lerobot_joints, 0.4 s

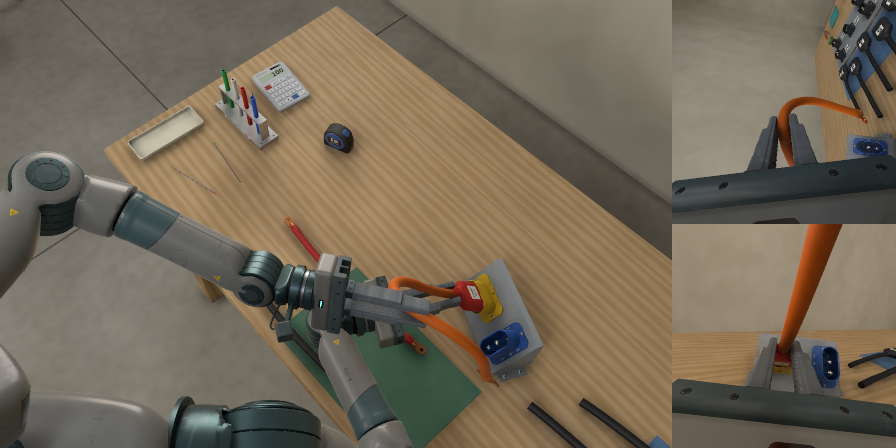R joints 0 25 -24 95 -65 -100 -83, 475 -537 132, 24 -97 -3, -97 -24 -2, 23. L joints 80 -13 -114 94 -78 -21 -93, 334 -445 379, -23 -97 -4, -31 11 -94, 18. Torso joints 937. Camera -50 -337 1288, 52 2 -86, -2 -100 -3
{"right_j1.pos": -0.1, "right_j2.pos": 24.8, "right_j3.pos": -24.4, "right_j4.pos": 94.6, "right_j5.pos": -65.3, "right_j6.pos": -100.0, "right_j7.pos": -82.5, "right_grip.pos": 18, "left_j1.pos": 80.4, "left_j2.pos": -13.0, "left_j3.pos": -114.4, "left_j4.pos": 94.4, "left_j5.pos": -78.4, "left_j6.pos": -20.6, "left_j7.pos": -93.0, "left_grip.pos": 14, "t1.pos": 936.7}

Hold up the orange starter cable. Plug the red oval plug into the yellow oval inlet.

{"right_j1.pos": -0.1, "right_j2.pos": 24.9, "right_j3.pos": -24.7, "right_j4.pos": 94.4, "right_j5.pos": -66.1, "right_j6.pos": -99.7, "right_j7.pos": -81.9, "right_grip.pos": 49, "left_j1.pos": 81.1, "left_j2.pos": -13.0, "left_j3.pos": -114.6, "left_j4.pos": 95.5, "left_j5.pos": -74.3, "left_j6.pos": -21.3, "left_j7.pos": -97.0, "left_grip.pos": 0, "t1.pos": 937.6}
